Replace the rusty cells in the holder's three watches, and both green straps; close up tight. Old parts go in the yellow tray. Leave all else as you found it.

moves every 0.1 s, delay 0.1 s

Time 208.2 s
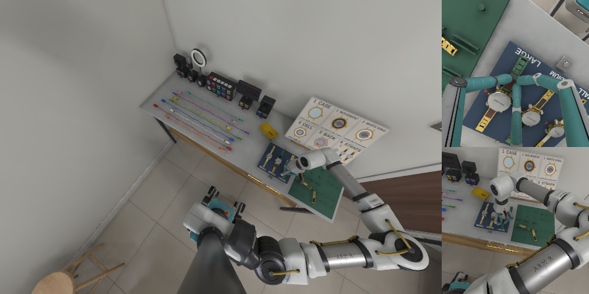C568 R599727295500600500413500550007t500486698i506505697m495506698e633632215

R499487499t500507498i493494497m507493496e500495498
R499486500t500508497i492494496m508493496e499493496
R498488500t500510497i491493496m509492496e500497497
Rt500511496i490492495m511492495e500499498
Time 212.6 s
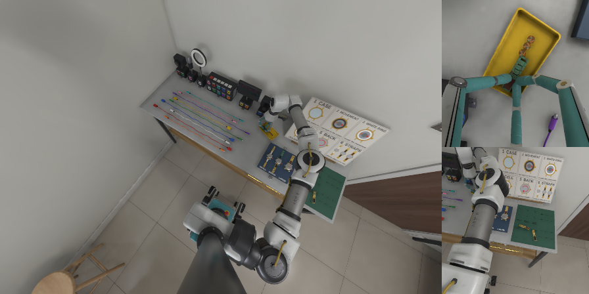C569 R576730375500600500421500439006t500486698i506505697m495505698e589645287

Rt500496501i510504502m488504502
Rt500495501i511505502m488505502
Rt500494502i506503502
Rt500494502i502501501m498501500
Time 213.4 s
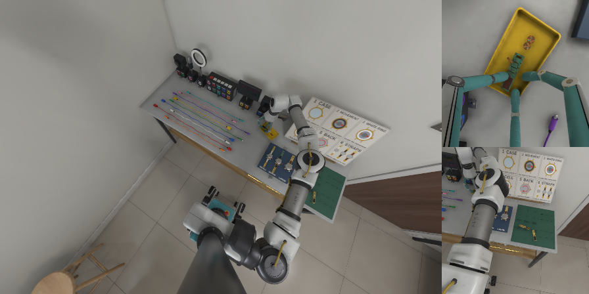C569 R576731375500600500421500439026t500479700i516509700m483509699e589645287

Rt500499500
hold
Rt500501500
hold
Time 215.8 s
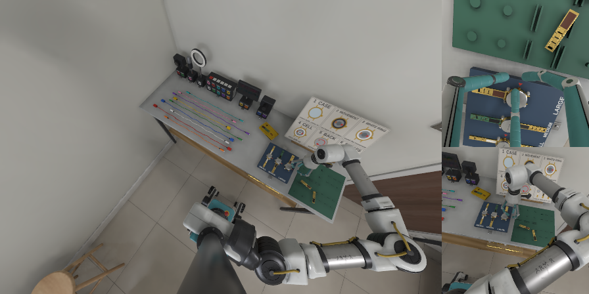C568 R622723293500600500425500434025t500481700i516509700m483509699e633636208

R531499442
R526500450
R522501459499499500500
R516503469499498500500
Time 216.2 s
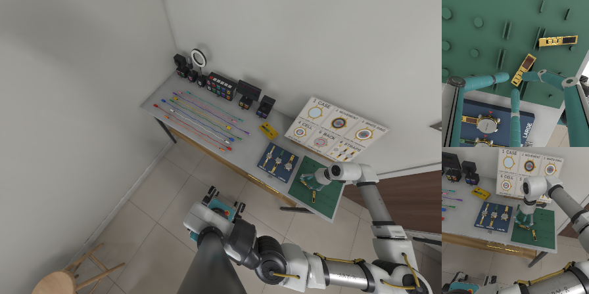C568 R630724279499600500426500433025t500481700i516509700m483509699e633641190

R510505478
R505504488
hold
R499500499500500499500
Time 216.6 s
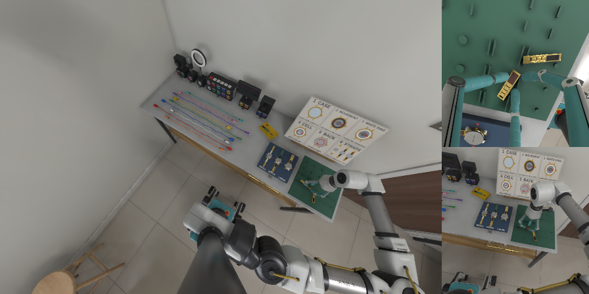C568 R633726273499600500427499432025t500481700i516509700m483509699e632643185

R499499500
hold
hold
R496500508487500508500
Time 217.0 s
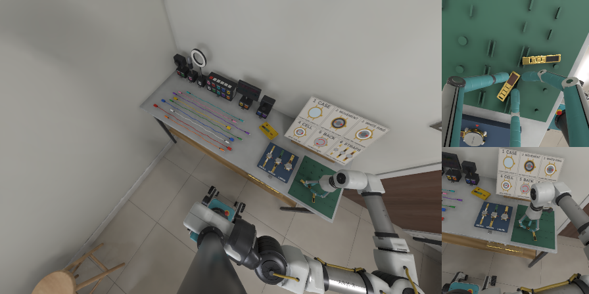C568 R633726273500600499427500432025t500481700i516509700m483509699e632643185

R494502516476500515500
R493504518476500515500e507489577
R495505512e502493545
R496503502e500498515
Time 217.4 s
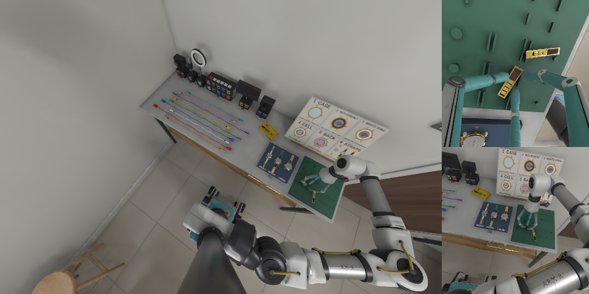C569 R630727275485596476429473435025t500481700i516509700m483509699e633638204

R498502498
R498504499
R499504500t500504500i497498500m502499500
R499501500t500506500i495497500m504498500
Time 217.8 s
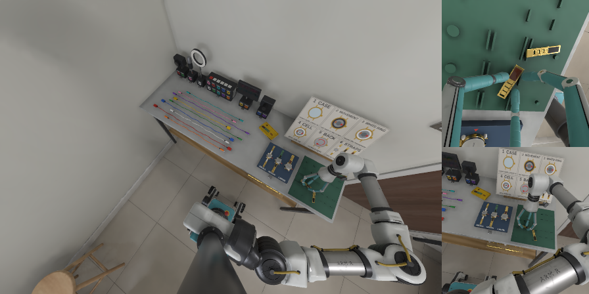C568 R631729276485596476429473435022t500483700i515509700m484509699e634639205

Rt500506500i495497500
Rt500500499i495497499m504498500
Ri496497499m504498500
Rm504497500
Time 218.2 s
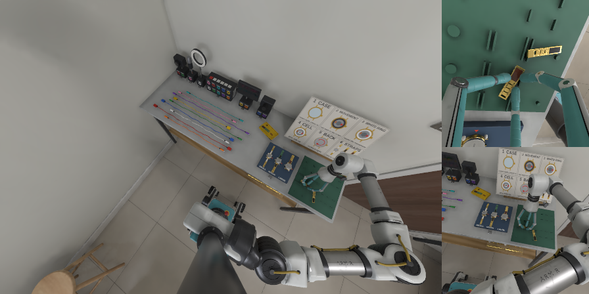C568 R631729276485596477429473435017t500484699i511507700m488507700e634639206

Rt500507499i495496498m504497498
Rt500510498i492494497m507495497
Rt500509498i492495497m507495497
R499497499t500508498i492494497m507495497
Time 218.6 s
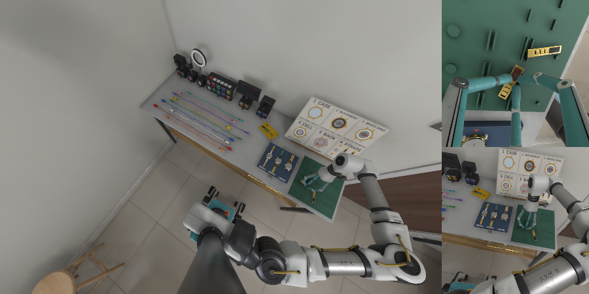C568 R631729276485596477429473435007t500487699i505506698m494506698e634639206

R499494499t500509497i493493496m506494497
R498491499
R498487499502500499500
R497483497513500492500
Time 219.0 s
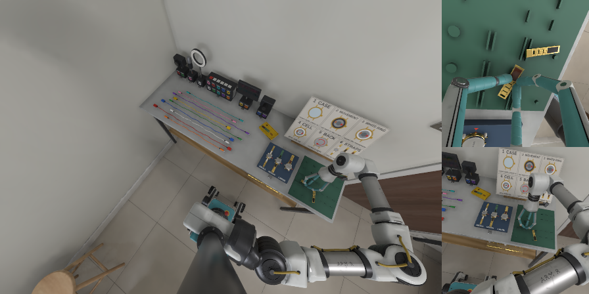C568 R631727276486596477429474435007t500487699i505506698m494506698e634639205

R496481494523500485500
R495485494523500486500
R496490496
hold
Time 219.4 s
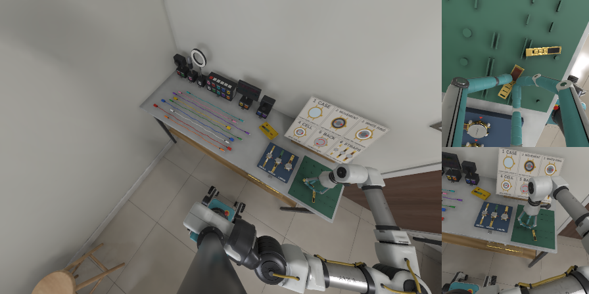C568 R631722276499600499427499432007t500487699i505506698m494506698e633641189

hold
hold
hold
hold
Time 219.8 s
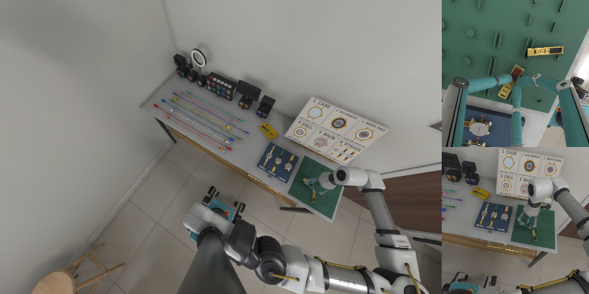C568 R631722276500600500427500432007t500487699i505506698m494506698e632641187

R493498504499484499500
R486498508498468499500
R477498514497455499500
R470499518496451499500e503490529
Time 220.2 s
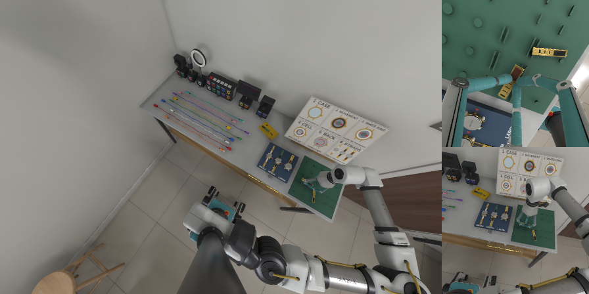C568 R628722278501600498449499414007t500487699i505506698m494506698e633640191

R463499521496449500500e503487535
R459498524496449501500
R458499525496450501500
R458498525495450502500
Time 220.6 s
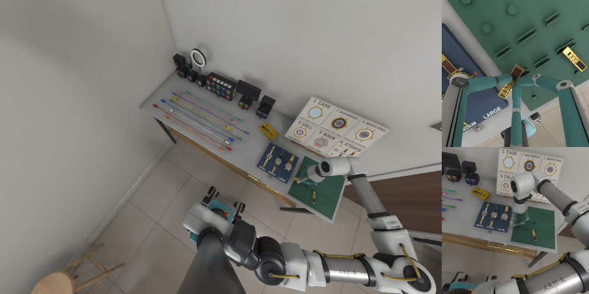C568 R615721285503600494505494400007t500487699i505506698m494506698e633634203

R460499523495450502500
R463500521495450503500
R471503517495450504500e496497532
R479505512495453504500e496499526
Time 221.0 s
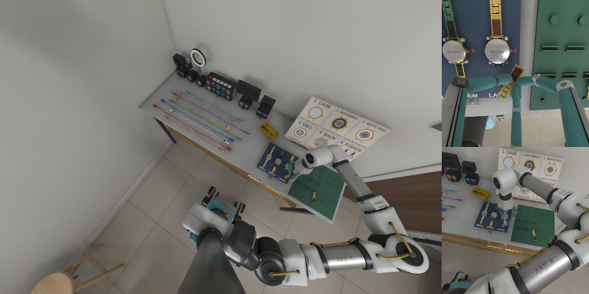C568 R603721292504599490559489420007t500487699i505506698m494506698e632633217

R487504507497466503500
hold
hold
hold
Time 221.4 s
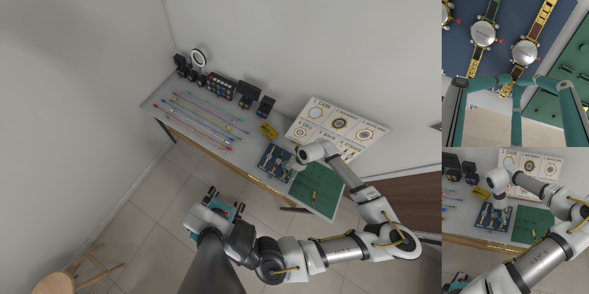C568 R601723294505599489580489441007t500487699i505506698m494506698e632633222

hold
R499503499500500500500
R499507499
R499508499
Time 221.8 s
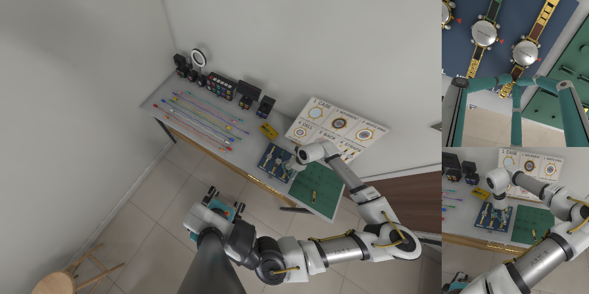C568 R601725294505599489580489441007t500487699i505506698m494506698e632633222

R499506499500499499500
R499502500500494500500
R499500500500489501500
R501500499503491506500
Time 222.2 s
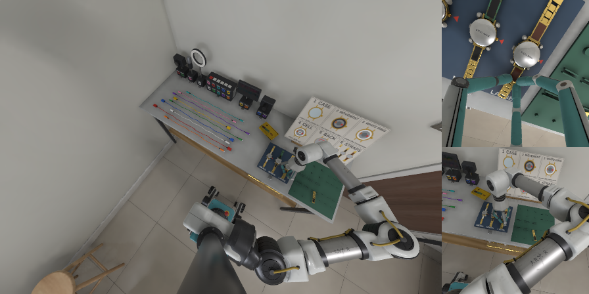C568 R601726294505599489583490446006t500487699i504506697m494506698e632634222

R503500498506497509500
R502501497508502507500
R499501497507504503500
R498500498505503499500
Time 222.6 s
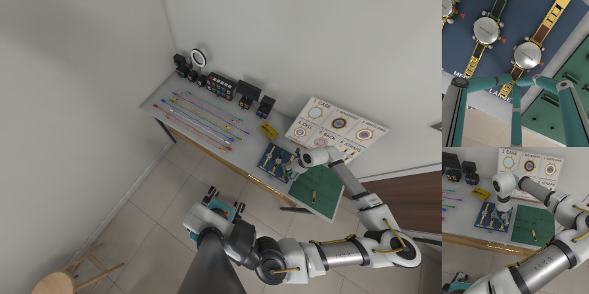C568 R601727294498600497584500446006t500487699i504506697m494506698e633637215

R498499499
hold
hold
hold
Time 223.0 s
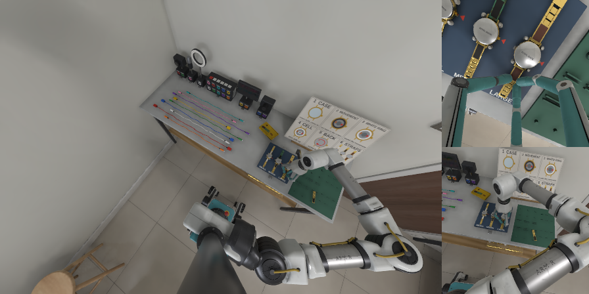C568 R601727294499600498584500446006t500487699i504506697m494506697e633637214

Rt500505498i499496499m501497499
Rt500499500i506500501m495500501
Rt500494501i511503502m490503502
Rt500494501i512504502m490504502
hold
